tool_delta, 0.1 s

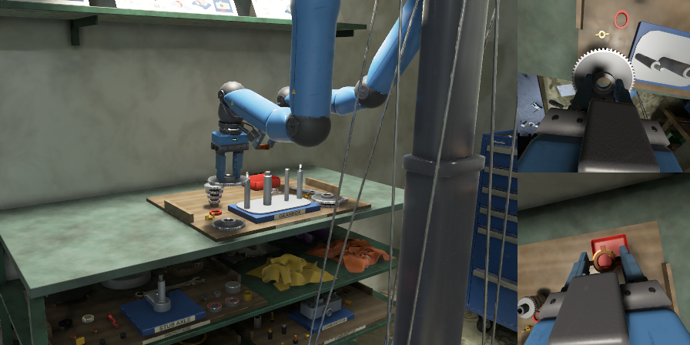R 20 302 1811, -36 79 50, 81 0 58, 57. L -82 319 1381, -6 99 8, 82 0 57, 42. Base. Camera 483, 0 22 98, 100 -1 0

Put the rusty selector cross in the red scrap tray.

R510514522500500500490 L500500498500500500490 B500500500
